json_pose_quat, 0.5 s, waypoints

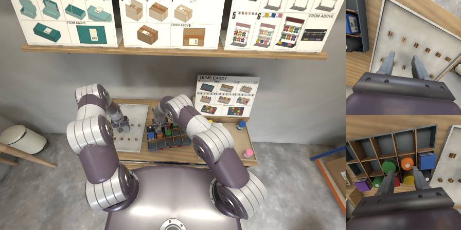R 451 101 937, 1 2 -100, -24 97 2, 49. L 445 353 935, -2 0 -100, -22 98 1, 48. Base. Camera 16 6 1757, 57 2 -82, 4 -100 0
{"right": {"position": [0.451, 0.101, 0.937], "rotation": [0.005, -0.123, 0.992, 0.008], "gripper": 0.049}, "left": {"position": [0.445, 0.353, 0.935], "rotation": [0.011, 0.108, -0.994, -0.001], "gripper": 0.048}, "base": [0.000, 0.000, 0.000]}

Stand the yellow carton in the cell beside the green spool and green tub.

{"right": {"position": [0.503, -0.093, 0.937], "rotation": [0.002, -0.172, 0.985, 0.002]}, "left": {"position": [0.445, 0.354, 0.936], "rotation": [0.011, 0.108, -0.994, -0.002]}}
